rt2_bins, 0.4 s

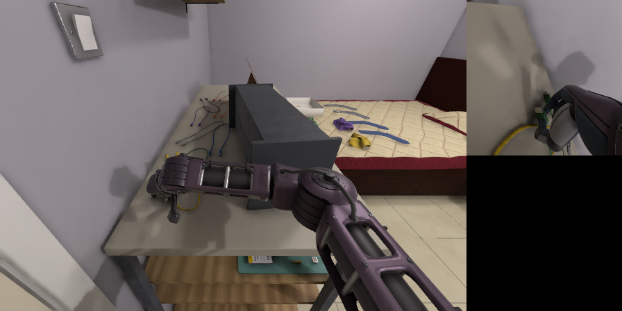R 520 218 806, 55 -7 -83, 13 99 0, 0, tips 14 29 90, 16 46 92, 5 37 54, -8 34 49, -18 33 45. Base. Head 4 33. Camera 140 6 1193, 84 6 -54, 7 -100 0

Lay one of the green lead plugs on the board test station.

0 128 129 152 128 128 128 255 128 128 128 128 128 128 128 129 127 128 129 127 128 129 128 128 128 128 128 128
